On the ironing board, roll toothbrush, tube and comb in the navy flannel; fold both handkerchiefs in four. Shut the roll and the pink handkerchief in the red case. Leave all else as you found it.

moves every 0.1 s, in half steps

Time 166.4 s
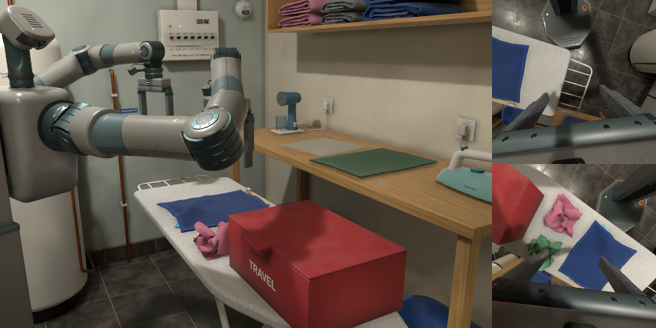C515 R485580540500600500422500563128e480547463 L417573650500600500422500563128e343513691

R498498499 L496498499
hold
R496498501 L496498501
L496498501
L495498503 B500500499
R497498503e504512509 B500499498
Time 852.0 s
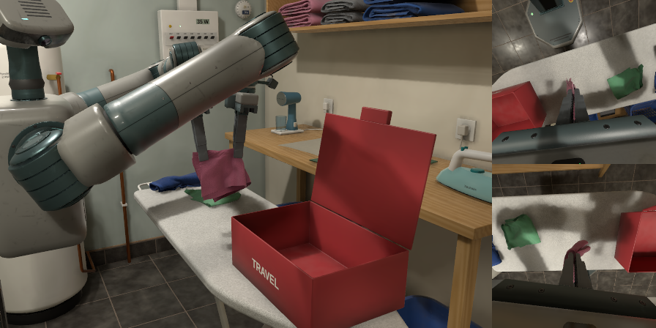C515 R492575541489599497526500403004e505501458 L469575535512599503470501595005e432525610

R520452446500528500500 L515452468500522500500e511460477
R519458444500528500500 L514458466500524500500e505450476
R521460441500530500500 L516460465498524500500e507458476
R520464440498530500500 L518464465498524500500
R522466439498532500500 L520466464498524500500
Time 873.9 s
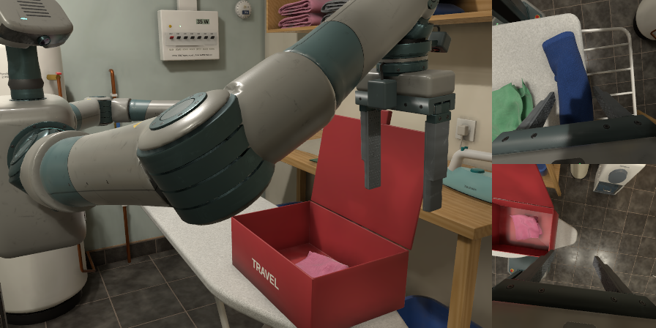C515 R550556396508600504545500411098e486527347 L444624641487599493455500589097e368555640

hold
L498500500500500500497
L498498499500500500497
L498498499500500500497
L498498499500500500497
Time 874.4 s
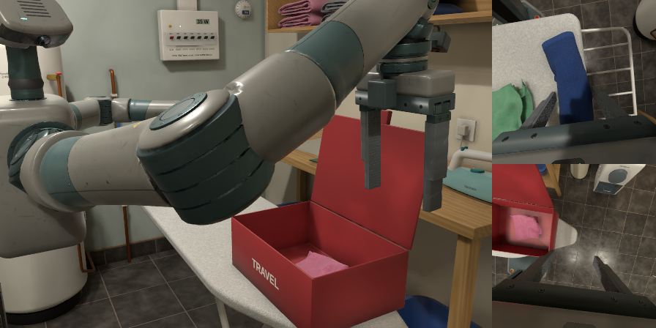C515 R550556396508600504545500411098e486527347 L444624641486599493456500590087e368555640

L498498500500500500497
hold
L498498500500500500497
hold
L498498499500500500497
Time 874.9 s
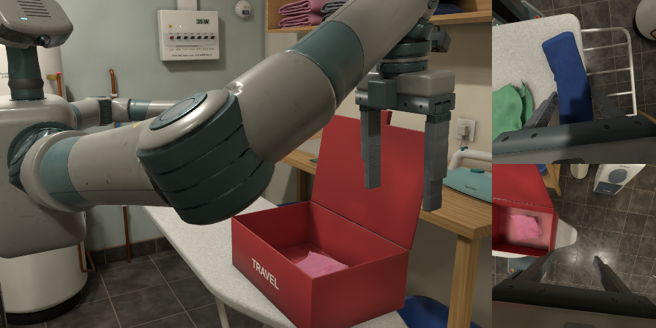C515 R550556396508600504545500411098e486527347 L444624641486599493456500590084e368555640

hold
L498498499500500500497
hold
L498498500500500500497
hold
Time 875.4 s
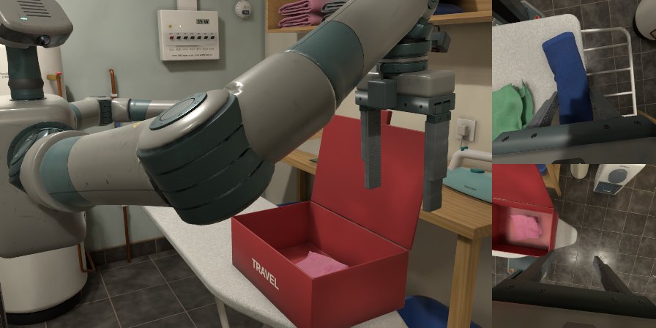C515 R550556396508600504545500411098e486527347 L444624641486599493456500590075e368555640

L498500500500500500497
hold
L498500499500500500497
hold
L500498498500500498497
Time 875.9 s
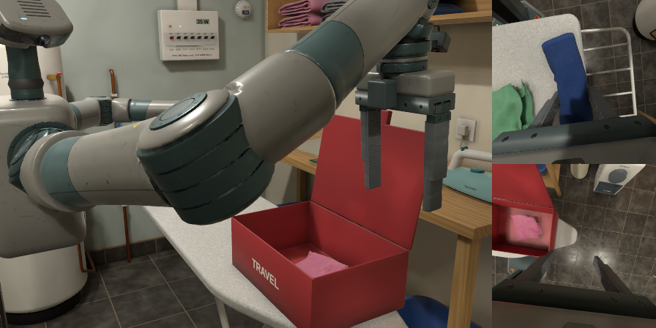C515 R550556396508600504545500411098e486527347 L444624641486599493456500590066e368555640

hold
L498498500500500500497
L498498500500500500500
L498500500500500500497
hold
